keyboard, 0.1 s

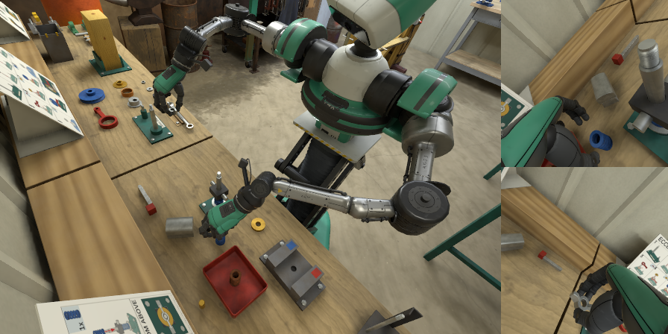R -209 503 688, 1 100 1, -78 1 -63, 16, tips 15 29 124, 24 59 126, 6 61 125, -10 43 56, -22 42 51. L -24 670 360, 0 100 1, 94 0 33, 52, tips 15 -13 124, 24 -80 125, 6 -80 125, -10 -40 66, -22 -39 59. Camera 755, 7 74 67, 100 -10 0

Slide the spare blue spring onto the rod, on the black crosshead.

R> x15 L> f6 x6 thumb 0 -5 0 index 0 6 0 middle 0 5 0
